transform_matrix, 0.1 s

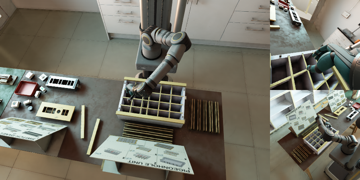R 429 -87 133, 12 -17 -98, -80 -61 0, 32, tips 13 17 104, 18 61 105, 3 62 105. Base. Camera 877 96 1079, -45 -15 -88, -17 98 -8
matrix: 0.594 -0.795 0.123 0.429 -0.778 -0.607 -0.166 -0.087 0.206 0.003 -0.978 0.133; gripper: 0.032; thumb: 0.013 0.017 0.104; index: 0.018 0.061 0.105; middle: 0.003 0.062 0.105
base: 0.000 0.000 0.000

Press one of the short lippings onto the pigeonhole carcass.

matrix: 0.762 -0.625 0.169 0.477 -0.609 -0.781 -0.139 -0.135 0.219 0.004 -0.976 0.132; gripper: 0.033; thumb: 0.012 0.017 0.104; index: 0.018 0.062 0.105
